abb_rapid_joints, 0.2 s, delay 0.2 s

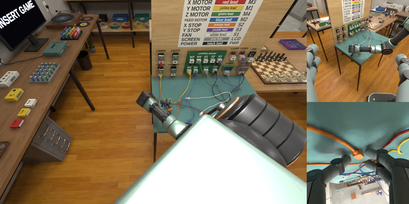R joints 11 12 75 -29 -100 33, 413 -479 20, -26 -64 -73, 81 -55 20, 23, tips 0 -20 145, 12 20 147, -12 20 147. L joints -15 146 117 45 66 147, 430 128 554, 0 -96 -29, -100 0 0, 126, tips 0 75 145, 12 -74 147, -12 -74 147. Torso joints 791. Base. Camera 108 -51 746, 45 -43 -78, -68 -73 0
T_ROB_R: MoveAbsJ [11.1,12.4,75.0,-29.3,-100.1,32.9], vmax, fine, tool0;
T_ROB_R: g_MoveTo 22.8;
T_ROB_R: Set_thumb [0.0,-20.2,145.2];
T_ROB_R: Set_index [11.5,19.7,146.7];
T_ROB_R: Set_middle [-11.5,19.8,146.6];
T_ROB_L: MoveAbsJ [-14.8,146.3,116.7,44.6,65.8,147.4], vmax, fine, tool0;
T_ROB_L: g_MoveTo 126.1;
T_ROB_L: Set_thumb [0.0,75.1,145.5];
T_ROB_L: Set_index [11.5,-74.1,146.5];
T_ROB_L: Set_middle [-11.5,-74.1,146.5];
Set_torso [791.1];
Set_base [0.0,0.0,0.0];

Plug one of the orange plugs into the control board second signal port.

T_ROB_R: MoveAbsJ [11.0,12.4,75.2,-29.2,-100.0,32.9], vmax, fine, tool0;
T_ROB_R: g_MoveTo 9.1;
T_ROB_R: Set_thumb [0.0,-13.6,145.2];
T_ROB_R: Set_index [11.5,11.1,147.0];
T_ROB_R: Set_middle [-11.5,11.6,146.7];
T_ROB_L: MoveAbsJ [-14.7,146.3,116.7,44.6,65.8,147.4], vmax, fine, tool0;
Set_base [-0.1,-0.1,0.0];
